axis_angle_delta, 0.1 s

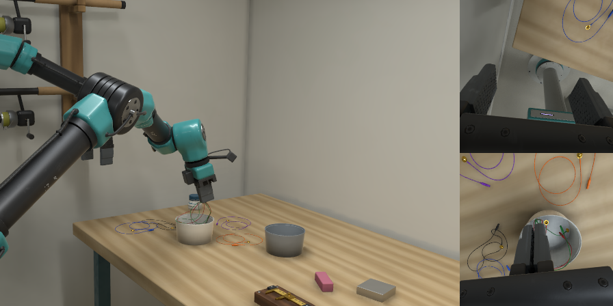R 794 -31 121, 26 -10 -96, -35 -94 0, 1. L 629 278 206, 0 0 -100, 0 -100 0, 94. Camera -269 -1138 521, 71 68 -17, 69 -72 3

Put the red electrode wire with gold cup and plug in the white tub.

right position: -0.1 -0.1 0.1; rotation: -0.30 -0.64 -0.71 1.4; gripper: 0.3
